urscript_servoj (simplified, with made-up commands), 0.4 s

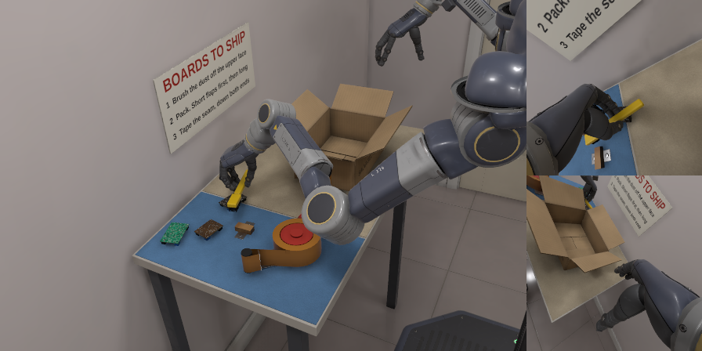R joints 85 64 -51 100 86 -98 -30, 402 -395 216, 0 0 -100, 82 57 0, 96, tips 15 -12 123, 21 106 124, 4 106 125, -13 107 122, -28 104 102. L joints 23 57 -64 73 22 -77 51, 638 138 64, 0 0 -100, -98 -21 0, 11, tips 15 -32 124, 21 -59 125, 4 -58 125, -13 -57 122, -28 -55 109. Torso joints 555. Base. Camera 15 971 788, 46 -69 -57, -86 -50 -9
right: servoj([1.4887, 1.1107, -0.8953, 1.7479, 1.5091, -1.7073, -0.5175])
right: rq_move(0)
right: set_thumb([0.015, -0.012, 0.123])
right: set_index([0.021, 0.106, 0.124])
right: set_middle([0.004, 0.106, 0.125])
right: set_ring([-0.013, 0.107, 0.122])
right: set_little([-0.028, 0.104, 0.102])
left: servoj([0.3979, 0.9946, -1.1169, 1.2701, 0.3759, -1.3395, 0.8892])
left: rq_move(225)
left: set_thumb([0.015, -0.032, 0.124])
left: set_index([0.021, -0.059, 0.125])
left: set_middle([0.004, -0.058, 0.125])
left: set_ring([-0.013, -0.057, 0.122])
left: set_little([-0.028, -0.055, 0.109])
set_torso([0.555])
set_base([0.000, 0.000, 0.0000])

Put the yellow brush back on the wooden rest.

right: servoj([1.4890, 1.1095, -0.8965, 1.7468, 1.5075, -1.7064, -0.5193])
left: servoj([0.7546, 0.8965, -1.1581, 1.4806, 0.4937, -1.2796, 0.5655])
left: rq_move(255)
left: set_thumb([0.014, -0.046, 0.120])
left: set_index([0.020, -0.049, 0.123])
left: set_middle([0.004, -0.055, 0.123])
left: set_ring([-0.012, -0.056, 0.121])
set_base([0.000, 0.000, -0.0006])
